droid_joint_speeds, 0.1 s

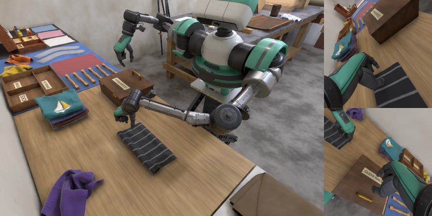R joints 97 111 -66 135 95 -82 27, 331 -375 218, -20 1 -98, 98 -3 -20, 20, tips 15 23 124, 15 71 125, 7 44 74, -10 40 66, -21 39 60. L joints 74 6 -67 71 80 -71 -35, 503 -132 48, -1 5 -100, 2 100 5, 21, tips 15 -22 124, 15 -72 126, 7 -44 74, -10 -40 66, -22 -39 59. Torso joints 225. Base. Camera 798 430 641, -52 -58 -63, -75 66 0

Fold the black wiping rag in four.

[0.00, 0.00, -0.01, -0.01, 0.00, 0.01, -0.01, 0.79, 0.000, 0.000, 0.000, 0.000, 0.000, 0.000, 0.000, 0.000, 0.000, 0.000, 0.000, 0.000, 0.000, 0.000, 0.000, 0.00, -0.01, 0.00, -0.01, 0.00, 0.00, 0.00, 0.78, 0.000, 0.000, 0.000, 0.000, 0.000, 0.000, 0.000, 0.000, 0.000, 0.000, 0.000, 0.000, 0.000, 0.000, 0.000, 0.000, 0.000, 0.000, 0.00]
